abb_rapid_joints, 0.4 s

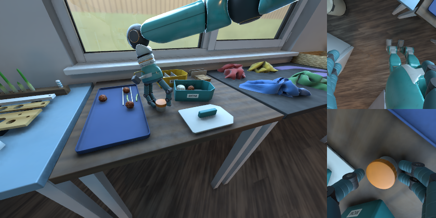R joints 67 58 -67 79 90 -96 24, 434 -322 31, -37 -6 -93, 91 16 -38, 54, tips 0 -36 146, 12 35 146, -12 35 147. L joints 127 88 -74 121 -50 104 -24, 298 239 425, 0 0 -100, 0 -100 0, 126, tips 0 75 145, 12 -74 147, -12 -74 147. Torso joints 476. Base. Head -46 36. Camera 169 -63 266, 57 -58 -58, -72 -70 0
T_ROB_R: MoveAbsJ [66.9,57.8,-67.3,78.7,89.6,-95.6,24.3], vmax, fine, tool0;
T_ROB_R: g_MoveTo 53.8;
T_ROB_R: Set_thumb [0.0,-36.0,145.5];
T_ROB_R: Set_index [11.5,34.9,146.4];
T_ROB_R: Set_middle [-11.5,34.8,146.8];
T_ROB_L: MoveAbsJ [126.6,88.0,-73.9,121.2,-49.8,103.8,-23.9], vmax, fine, tool0;
T_ROB_L: g_MoveTo 126.1;
T_ROB_L: Set_thumb [0.0,75.1,145.4];
T_ROB_L: Set_index [11.5,-74.1,146.5];
T_ROB_L: Set_middle [-11.5,-74.1,146.5];
Set_torso [476.4];
Set_base [0.0,0.0,0.0];
Set_head [-45.8,35.6];

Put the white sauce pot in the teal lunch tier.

T_ROB_R: MoveAbsJ [66.8,57.9,-67.3,78.9,89.5,-95.4,24.4], vmax, fine, tool0;
T_ROB_R: g_MoveTo 35.8;
T_ROB_R: Set_thumb [0.0,-26.7,145.6];
T_ROB_R: Set_index [11.5,25.8,146.4];
T_ROB_R: Set_middle [-11.5,24.5,146.9];
